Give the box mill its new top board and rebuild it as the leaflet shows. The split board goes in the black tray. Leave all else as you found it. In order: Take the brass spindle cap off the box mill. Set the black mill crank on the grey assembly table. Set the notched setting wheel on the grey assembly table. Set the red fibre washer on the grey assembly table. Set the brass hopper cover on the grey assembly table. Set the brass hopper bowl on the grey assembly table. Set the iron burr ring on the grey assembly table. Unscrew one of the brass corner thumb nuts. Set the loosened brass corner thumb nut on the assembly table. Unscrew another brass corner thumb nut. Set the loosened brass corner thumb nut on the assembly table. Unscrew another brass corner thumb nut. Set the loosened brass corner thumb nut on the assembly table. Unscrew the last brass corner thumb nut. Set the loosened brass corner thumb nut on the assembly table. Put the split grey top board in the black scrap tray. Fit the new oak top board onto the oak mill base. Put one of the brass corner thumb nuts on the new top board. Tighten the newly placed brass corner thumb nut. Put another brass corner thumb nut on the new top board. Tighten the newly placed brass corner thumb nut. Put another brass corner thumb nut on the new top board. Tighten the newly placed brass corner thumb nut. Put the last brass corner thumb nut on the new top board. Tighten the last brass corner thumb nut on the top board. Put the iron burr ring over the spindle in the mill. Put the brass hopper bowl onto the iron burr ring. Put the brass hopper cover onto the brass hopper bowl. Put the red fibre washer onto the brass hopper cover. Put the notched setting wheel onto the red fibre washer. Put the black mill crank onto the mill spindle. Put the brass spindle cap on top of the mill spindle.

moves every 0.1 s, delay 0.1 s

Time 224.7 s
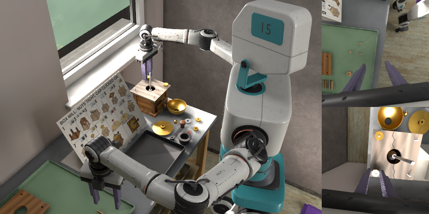C540 R488776632500600500443500418031e561709615 L461752420500600500596500473064e523685376

R500500500500560500500
R500500500500560500500
R500500500500560500500
R500500500500560500500
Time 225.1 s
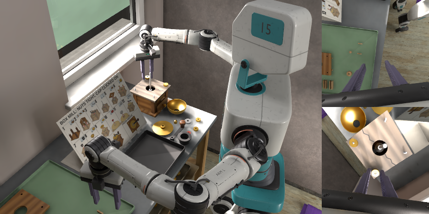C540 R488776632500600500401500485031e561710615 L461752420500600500596500473064e523685376

R500500500500560500500
R500500500500560500500e501498500
R500500500500560500500
R500499500500560500500
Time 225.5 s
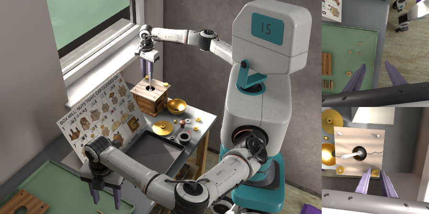C540 R488776632500600500427500568031e561710614 L461752420500600500596500473064e523685376

R500500500500560500500
R500500500500560500500
R500500500500560500500
R500500500500560500500
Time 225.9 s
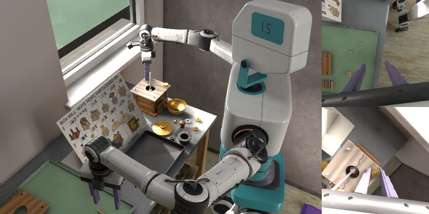C540 R488776632500600500508500600031e561710614 L461752420500600500596500473064e523685376

R500500500500560500500
R500500500500560500500
R500500500500560500500
R500500500500560500500
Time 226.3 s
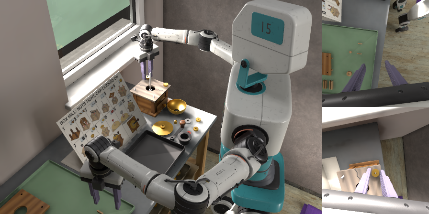C540 R488776632500600500583500556031e561710614 L461752420500600500596500473064e523685376

R500500500500560500500
R500500500500560500500e500496501
R500500500500560500500
R500499500500560500500
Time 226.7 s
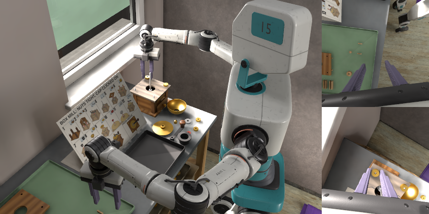C540 R488776632500600500595500470031e561710615 L461752420500600500596500473064e523685376

R500500500500560500500
R500501500499556500469
R500500500499535500500
R501500500500513499500
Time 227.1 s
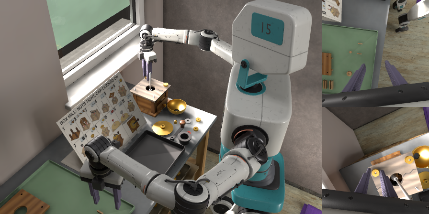C540 R488776632499600500538500407031e561710615 L461752420500600500596500473064e523685376

hold
R500500500500500500500
hold
hold
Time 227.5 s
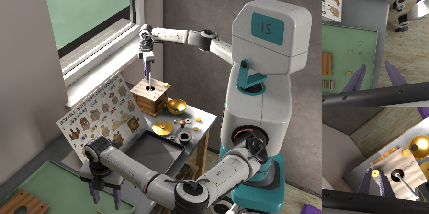C540 R488776632500600500527500404023e561710615 L461752420500600500596500473064e523685376

hold
R500500500500475500500
R500500500500450500500
R500500500500440500500
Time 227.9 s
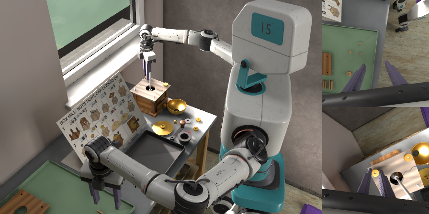C540 R488776632500600500550500413023e561710615 L461752420500600500596500473064e523685376

R500500500500440500500
R500500500500440500500
R500500500500440500500
R500500500500440500500
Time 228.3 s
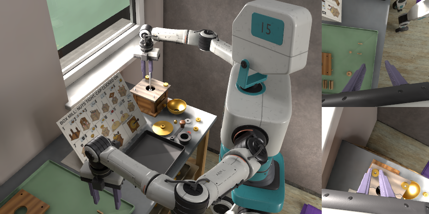C540 R488776632500600500599500485023e561710614 L461752420500600500596500473064e523685376

R500500500500440500500
R500500500500440500500
R500500500500440500500
R500500500500440500500
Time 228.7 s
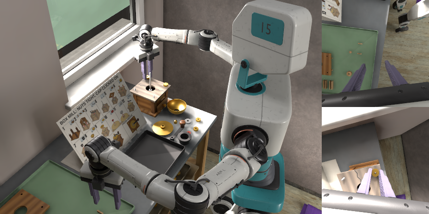C540 R488776632501600500573499568023e561710614 L461752420500600500596500473064e523685376

R500500500500440500500
R500500500500440500500
R500500500500440500500
R500500500500440500500
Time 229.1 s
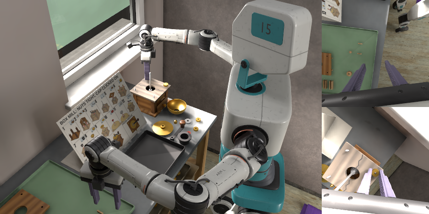C540 R488776632501600500504500600023e561710614 L461752420500600500596500473064e523685376

R500500500500440500500
R500500500500440500500
R500500500500440500500
R500500500500440500500
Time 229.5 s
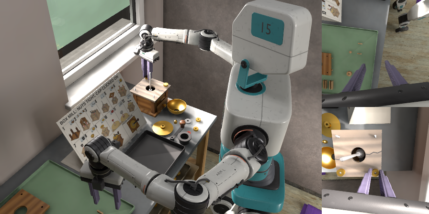C540 R488776632500600501417500556023e561709615 L461752420500600500596500473064e523685376

R500500500500439500500
R500500500500439500500
R500500500500440500500
R500500500500440500500
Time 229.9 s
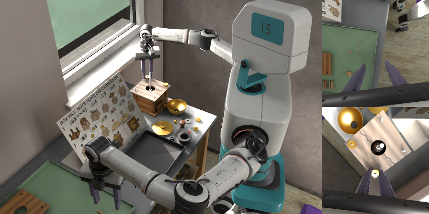C540 R488776632500600500402500481023e561709615 L461752420500600500596500473064e523685376

R500500500500444500510
R500500500500465500508
hold
R500500500500498500500
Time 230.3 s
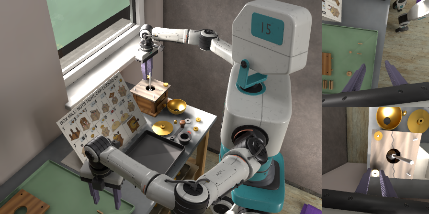C540 R488776632500600500442500418033e561709615 L461752420500600500596500473064e523685376

hold
hold
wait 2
R500500500500525500500
R500500500500550500500
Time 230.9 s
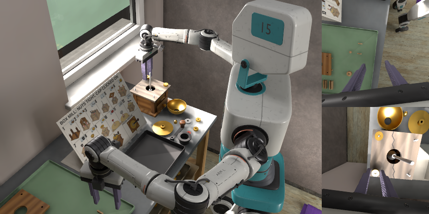C540 R488776632500600500439500421031e561709615 L461752420500600500596500473064e523685376

R500500500500559500500
R500500500500560500500e500498500
R500500499499560500500
R500500500500560500500
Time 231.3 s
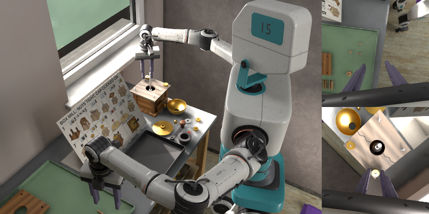C540 R488776632500600501400500497031e561709615 L461752420500600500596500473064e523685376

R500501500500560500500
R500500500500560500500
R500500500500560500500
R500500500500560500500
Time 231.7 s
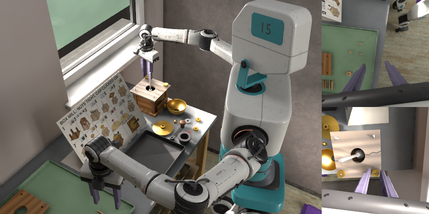C540 R488776632500600500435500576031e561709615 L461752420500600500596500473064e523685376

R500500500500560500500
R500500500500560500500
R500500500500560500500
R500501500500560500500
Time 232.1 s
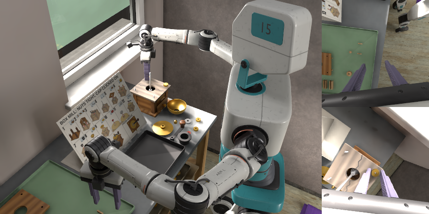C540 R488776632501600500519500598031e561710614 L461752420500600500596500473064e523685376

R500501500500560500500e501499500
R500500500500560500500 Le500501500
R500500500500560500500e502497501
R500500500500560500500
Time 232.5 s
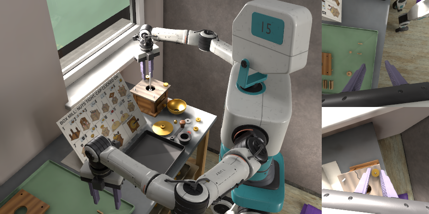C540 R488776632500600500583500556031e561710614 L461752420500600500596500473064e523685376

R500499500500560500500
R500500500500560500500
R500501500500560500500
R500500500500560500500
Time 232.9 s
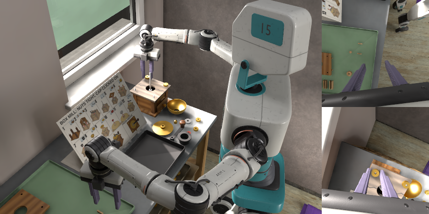C540 R488776632500600500591500459031e561710615 L461752420500600500596500473064e523686376

R500500500500560500500
R500500500500556500469
R500500500500535500500
R500500500499513500500
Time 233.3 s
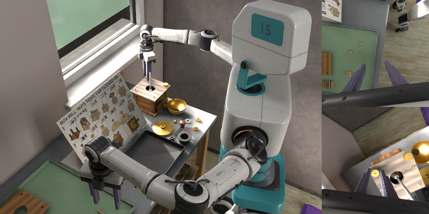C540 R488776632500600500532501405031e561710615 L461752420500600500596500473064e523686376

hold
hold
hold
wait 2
R500500500500475500500
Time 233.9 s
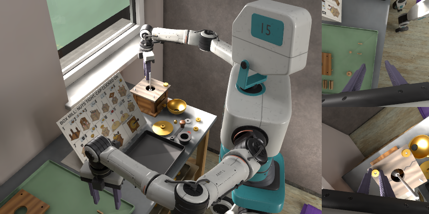C540 R488776632500600500527500404023e561710615 L461752420500600500596500473064e523686376

R500500500501450500500
R500500500501441500500
R500500500500440500500
R500500500500440500500
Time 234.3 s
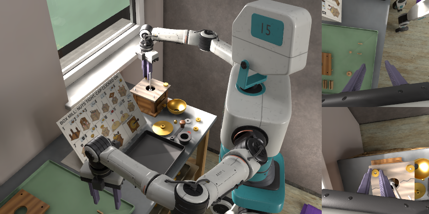C540 R488776632500600500576500435023e561710615 L461752420500600500596500473064e523686376

R500500500500440500500
R500500500500440500500
R500500500500440501500
R500500500500440501500
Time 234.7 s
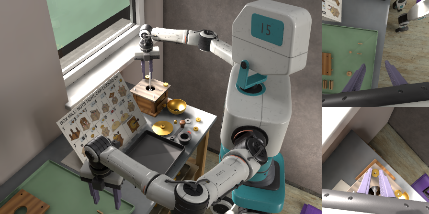C540 R488776632501600500598499518023e561710614 L461752420500600500596500473064e523686376

R500500500500440500500
R500500500500440500500
R500500500500440501500
R500500500500440501500
